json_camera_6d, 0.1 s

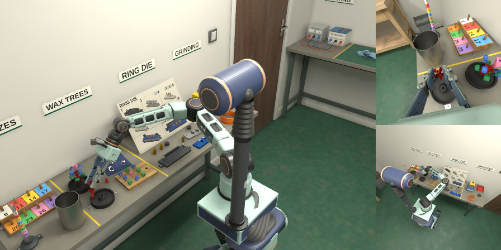R -423 249 1463, -46 89 -2, -73 -36 58, 27. Base. Camera 1135, -3 -83 -55
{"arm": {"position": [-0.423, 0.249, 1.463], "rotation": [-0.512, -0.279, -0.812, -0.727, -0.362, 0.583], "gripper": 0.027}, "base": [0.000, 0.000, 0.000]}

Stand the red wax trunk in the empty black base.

{"arm": {"position": [-0.406, 0.249, 1.477], "rotation": [-0.546, -0.199, -0.814, -0.733, -0.357, 0.579], "gripper": 0.021}, "base": [0.000, 0.000, 0.000]}
